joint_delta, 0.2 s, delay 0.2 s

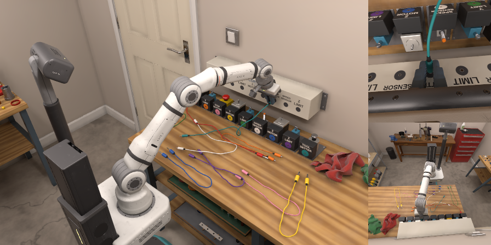R joints 16 41 59 7 58 -17, 779 -185 197, 38 -1 -92, 3 100 0, 11. Torso joints 382. Base. Camera -434 -910 1110, 54 60 -59, 69 -71 -9

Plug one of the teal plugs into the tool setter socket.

R499502497499499501489 B500500500
